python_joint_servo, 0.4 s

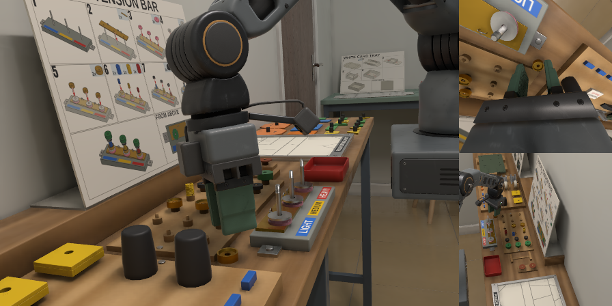R joints -57 51 73 7 57 15, 350 480 39, -9 4 -99, -62 78 9, 32. Torso joints 483. Camera 182 906 202, 36 -91 -19, -93 -35 -8
arm.servo_j([-0.994, 0.895, 1.278, 0.118, 0.991, 0.254])
arm.gripper.move(0.032)
torso.move(0.483)

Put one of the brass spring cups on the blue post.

arm.servo_j([-1.019, 0.911, 1.258, 0.083, 0.970, 0.884])
